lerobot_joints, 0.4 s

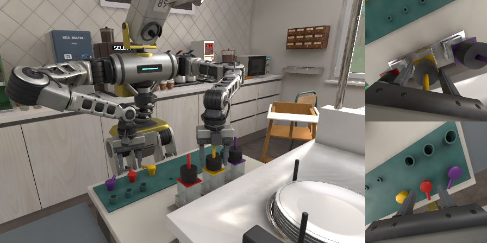R joints 90 50 -127 140 -120 67 -70, 244 -178 871, 0 0 -100, -24 -97 0, 54. L joints 85 10 -97 73 87 -81 -152, 492 12 928, 0 0 -100, 57 82 0, 64. Torso joints 459. Base. Camera 977 -457 1279, -78 56 -30, 59 81 -2
{"right_j1.pos": 90.2, "right_j2.pos": 49.9, "right_j3.pos": -127.2, "right_j4.pos": 139.5, "right_j5.pos": -119.7, "right_j6.pos": 66.7, "right_j7.pos": -70.2, "right_grip.pos": 49, "left_j1.pos": 84.7, "left_j2.pos": 10.3, "left_j3.pos": -97.0, "left_j4.pos": 72.7, "left_j5.pos": 87.4, "left_j6.pos": -81.0, "left_j7.pos": -152.0, "left_grip.pos": 58, "t1.pos": 459.4, "forward.pos": 0.0, "left.pos": 0.0, "turn_left.pos": 0.0}

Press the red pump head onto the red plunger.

{"right_j1.pos": 90.1, "right_j2.pos": 49.9, "right_j3.pos": -127.2, "right_j4.pos": 139.4, "right_j5.pos": -119.8, "right_j6.pos": 66.6, "right_j7.pos": -70.2, "right_grip.pos": 49, "left_j1.pos": 84.3, "left_j2.pos": 10.4, "left_j3.pos": -96.3, "left_j4.pos": 72.7, "left_j5.pos": 86.9, "left_j6.pos": -81.5, "left_j7.pos": -134.3, "left_grip.pos": 58, "t1.pos": 459.9, "forward.pos": -0.1, "left.pos": 0.0, "turn_left.pos": 0.0}
